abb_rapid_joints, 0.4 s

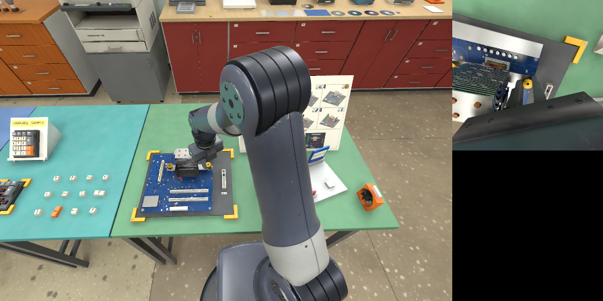R joints -29 40 91 0 49 -3, 448 221 56, 0 0 -100, 53 -85 0, 20. Torso joints 510. Base. Head 0 52. Camera 17 154 688, 61 0 -79, 0 -100 0
MoveAbsJ [-29.5,39.9,91.2,0.4,48.7,-2.8], vmax, fine, tool0;
g_MoveTo 20.3;
Set_torso [509.8];
Set_base [0.0,0.0,0.0];
Set_head [-0.1,52.0];

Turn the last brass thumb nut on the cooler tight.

MoveAbsJ [-29.3,40.0,91.1,1.0,49.5,9.9], vmax, fine, tool0;
g_MoveTo 0.3;
Set_base [-0.2,0.0,0.0];
